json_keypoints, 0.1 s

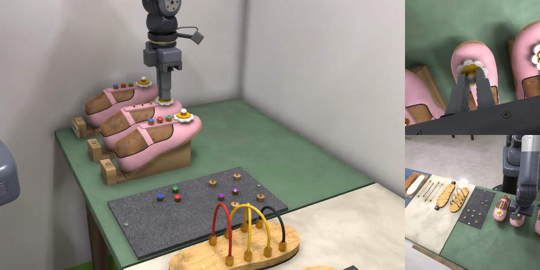R 561 -22 138, 1 0 -100, -27 -96 0, 13. Camera -65 -781 508, 64 63 -44, 71 -70 2
{"arm": {"points": [559.3, -21.7, 258.1, 565.2, -5.8, 138.2, 556.2, -37.4, 138.1]}}

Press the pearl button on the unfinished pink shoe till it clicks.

{"arm": {"points": [559.5, -21.5, 260.2, 566.7, -0.9, 140.3, 555.0, -42.1, 140.2]}}
